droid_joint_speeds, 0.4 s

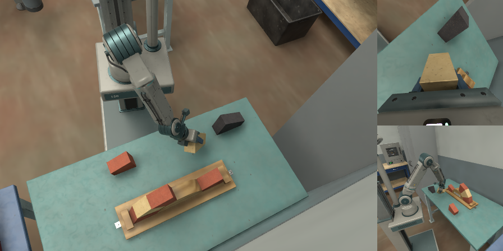R joints 2 35 25 122 50 23 -1, 460 256 101, 0 55 -84, 47 74 48, 55. Torso joints 536. Base. Camera 895 12 1234, -40 18 -90, 20 97 11

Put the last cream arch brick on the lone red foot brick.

[-0.45, -0.20, -0.28, -0.07, -0.66, -0.33, -0.31, 0.61, 0.000, 0.000, 0.000, 0.000]
